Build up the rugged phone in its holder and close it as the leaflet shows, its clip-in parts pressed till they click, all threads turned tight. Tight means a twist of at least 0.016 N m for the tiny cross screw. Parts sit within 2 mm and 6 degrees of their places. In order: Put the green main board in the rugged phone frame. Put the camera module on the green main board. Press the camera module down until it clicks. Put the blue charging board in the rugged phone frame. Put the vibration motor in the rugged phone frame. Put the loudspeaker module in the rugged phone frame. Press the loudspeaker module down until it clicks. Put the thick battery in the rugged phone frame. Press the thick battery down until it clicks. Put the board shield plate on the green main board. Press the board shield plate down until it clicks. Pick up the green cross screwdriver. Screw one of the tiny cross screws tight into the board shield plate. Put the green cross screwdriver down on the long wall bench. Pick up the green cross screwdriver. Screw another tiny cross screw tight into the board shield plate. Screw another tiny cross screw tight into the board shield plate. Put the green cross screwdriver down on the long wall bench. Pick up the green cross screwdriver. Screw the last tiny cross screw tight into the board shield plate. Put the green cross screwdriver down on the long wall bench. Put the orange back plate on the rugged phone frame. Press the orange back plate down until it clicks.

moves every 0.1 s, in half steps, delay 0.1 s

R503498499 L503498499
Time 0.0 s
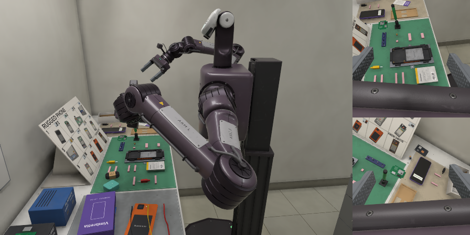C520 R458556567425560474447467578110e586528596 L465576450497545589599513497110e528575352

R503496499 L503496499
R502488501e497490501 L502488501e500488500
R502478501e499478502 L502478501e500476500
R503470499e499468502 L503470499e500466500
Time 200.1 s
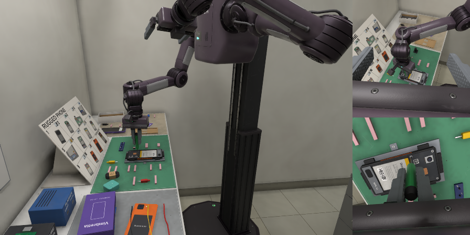C520 R455621489500600500404500527014e505557554 L489506451457545578590513542110e590506392

R506504502500604500500
R505504504498604499500
R505504504499604497500
R506504502499606497500
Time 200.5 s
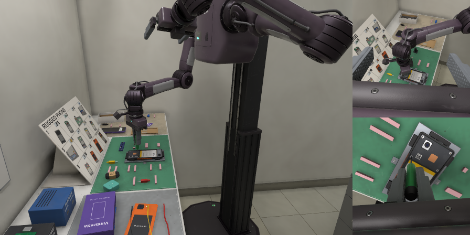C520 R455621489499600500452500588014e511559555 L489506451457545578590513541110e590506392

R504504500500606500500
R504502500500604500500
R504502501498604499500
R504502501498604499500
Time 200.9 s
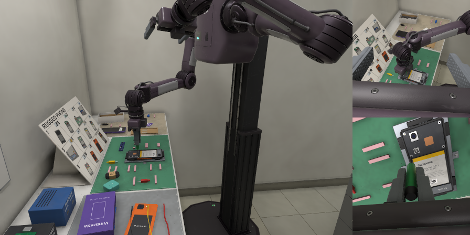C520 R455621488499600500530500595014e515559556 L489506451457545578590513541110e590506392

R502502501499604497500
R501502503499604497500
R502502501500604500500
R504502501500604500500
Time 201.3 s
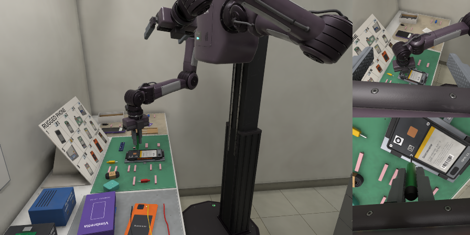C520 R455621488500600500584500554014e516559555 L489506451457545578590513542110e590506392

R503502503500604500500
R500502504499604497500
R501502503499604497500
R501502503501604498500
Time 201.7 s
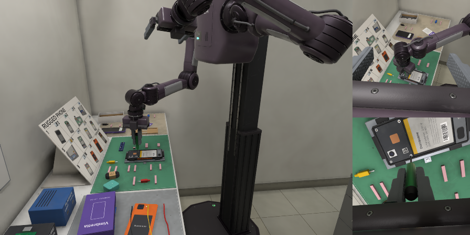C520 R455621488500600499595500468014e517559553 L489506451457545578590513542110e590506392

R501502503501604498500
R501502503499606497500
R503502503498598499500
R503494503498558499500
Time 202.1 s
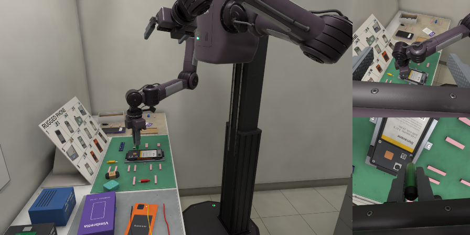C520 R454621488500600500551500414014e516559550 L489506451457545578590513542110e590506392

R504488501498512499500
R503488499500460500500
R502494501500420500500
R501496503500402500500
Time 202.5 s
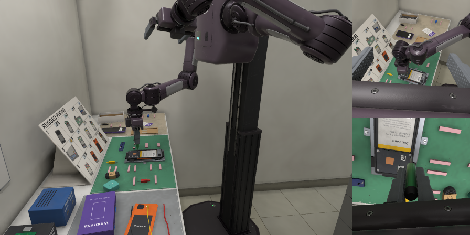C520 R455620488500600500541500409014e516559550 L489506451457545579590513542110e590506392

R503496503500400500500
R504496501500400500500
R502498501500400500500
R501498503498400499500
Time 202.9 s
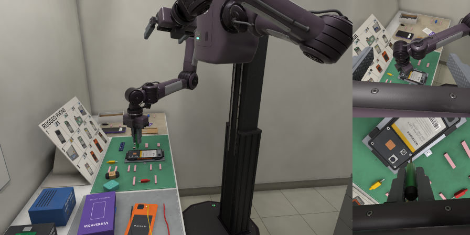C520 R455619488500600500596500472014e516559554 L489506451457545578590513541110e590506392

R501496503498400499500
R503496503499400502500
R503498503499402502500
R503498503500402500500
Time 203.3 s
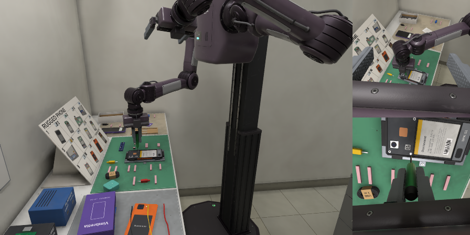C520 R455619488500600500592500539014e516560555 L489506451457545578590513542110e590506392

R503496503500400500500
R501496503500400500500
R501498503500400500500
R500498506498400499500
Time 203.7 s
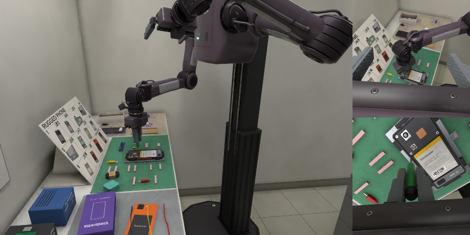C520 R455619488499600500529500596014e514559555 L489506451457545578590513542110e590506392

R500498506499400497500
R501496503500400500500
R499496502500400500500
R500498504500400500500e478494490
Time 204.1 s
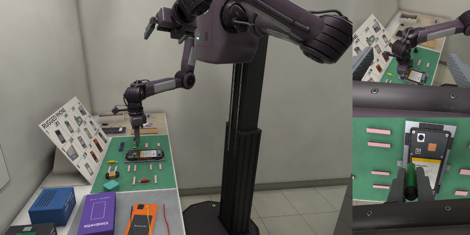C520 R455618489500600500453500588014e510558553 L489506451457545578590513542110e590506392

R501498503500400500500
R499496502500400500500
R501496503500402500500
R501498503500402500500e472490494
